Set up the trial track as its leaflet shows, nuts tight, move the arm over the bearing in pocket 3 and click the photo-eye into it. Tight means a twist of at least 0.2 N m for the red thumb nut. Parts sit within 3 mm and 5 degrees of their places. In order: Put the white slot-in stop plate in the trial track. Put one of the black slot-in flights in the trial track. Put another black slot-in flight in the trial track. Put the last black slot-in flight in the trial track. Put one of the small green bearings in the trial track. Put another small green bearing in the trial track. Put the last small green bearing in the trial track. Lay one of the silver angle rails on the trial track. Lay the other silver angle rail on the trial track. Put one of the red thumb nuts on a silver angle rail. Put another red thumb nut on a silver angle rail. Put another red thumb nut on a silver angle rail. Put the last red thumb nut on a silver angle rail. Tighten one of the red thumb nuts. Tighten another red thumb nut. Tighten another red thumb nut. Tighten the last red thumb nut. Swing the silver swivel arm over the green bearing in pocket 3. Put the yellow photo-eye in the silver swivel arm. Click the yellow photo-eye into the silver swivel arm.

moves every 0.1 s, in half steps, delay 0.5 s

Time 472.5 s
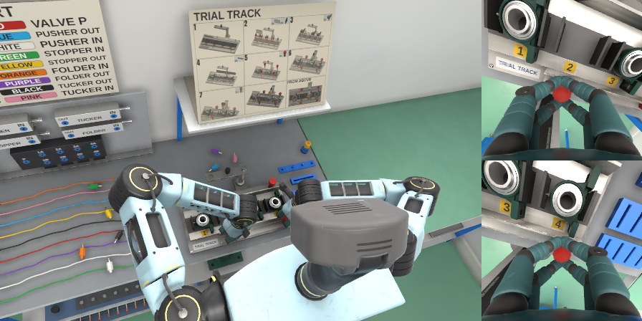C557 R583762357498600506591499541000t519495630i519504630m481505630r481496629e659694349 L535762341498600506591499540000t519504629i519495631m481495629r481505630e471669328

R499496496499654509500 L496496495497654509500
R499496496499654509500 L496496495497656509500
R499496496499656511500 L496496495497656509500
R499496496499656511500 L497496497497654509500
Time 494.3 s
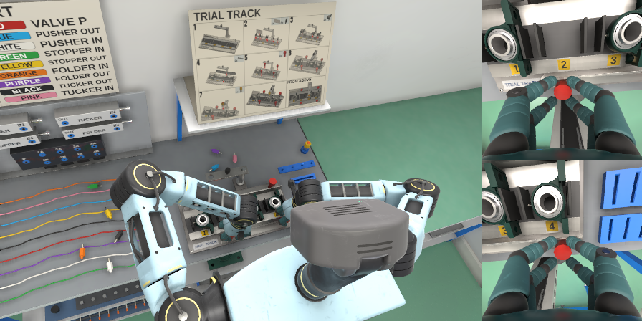C557 R582761356498600507593499536013t519485631i519514631m481514631r481485631e659694349 L535762340498600507594500535013t518515631i519485631m481485631r481514631e471668328

hold
R499498498501502502500t500505500i500496500m500496500r500505500 L499498498500502500500t500495500i500505500m500506500r500496500
R499498498501504502500 L499498498500504500500
R499498498500508500500t500505500i500496500m500495500r500505500 L499500498500508500500t500495500i500505500m500506500r500496500
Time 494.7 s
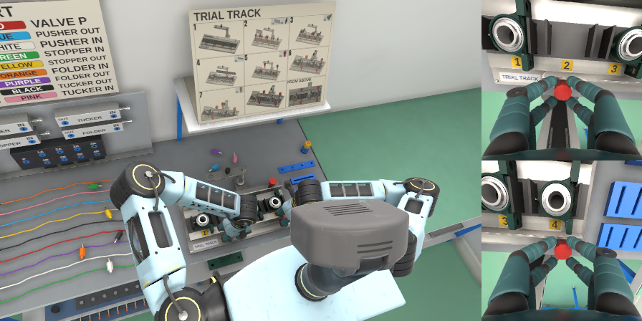C557 R582761356498600507592499539013t519485631i519514631m481514631r481485631e659694349 L535762341498600506593500538013t518515631i519485631m481485631r481514631e471668328

R499500496500514500500t500505500i500496500m500495500r500505500 L499500496500514500500t500499500i500505500m500506500r500495500
R499500496501530502500t500505500i500495500m500495500r500505500 L499500496501530502500i500505500m500505500r500495500
R497498497499552504500t500501500i500495500m500501500r500505500 L497500497499552504500i500505500m500501499r500495500
R499498496499576504500i500495500m500501500 L499500496499576504500t500494498i500507497m500508496r500493497
R499500496497592505500t500507497i500491496m500490496r500508496 L499500498498592507500t500484492i500522487m500523486r500478487
R499500496498602507500t500518490i500477486m500473485r500522486 L499498498498602507500t500476485i500534474m500534474r500465474e514478504
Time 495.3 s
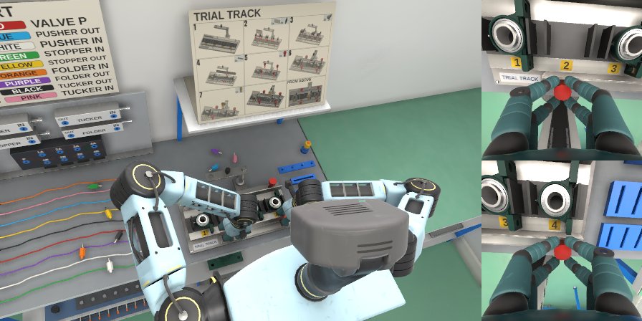C557 R583761356498600507594500535003t519491631i519511631m481510631r481491631e659694349 L535762341498600506594500534004t518510631i519491631m481492632r481510631e471668328

R499498496498602507500t500526484i500467474m500462473r500533474 L499498496498602507500t500477486i500534474m500534474r500465473
R499498496499576504500t500527482i500465471m500460469r500534471e499504498 L499496496499576504500t499483490i500528480m500528480r500470479
R498496494501544502500r500532472 Lt499481488i500532476m500530477r500466475
R498496494 Lt499480487i500535472m500531474r500462471
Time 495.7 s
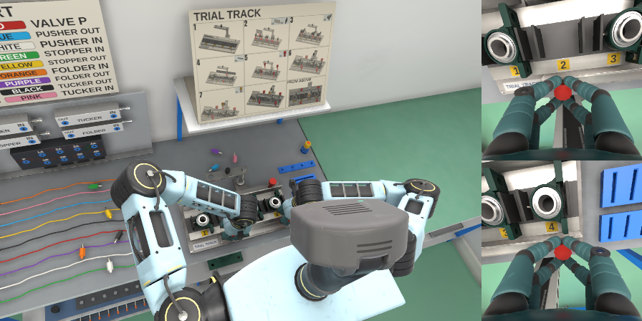C557 R582761357498600507600502501000t519493631i519506631m481510631r481496631e659695348 L535762341498600507600502499000t519507630i519494630m481496630r481507631e472666328

Rr500531473 Lt499479486i500537470m500533472r500460469
L500496494500504500500
R498496494500502500500
hold
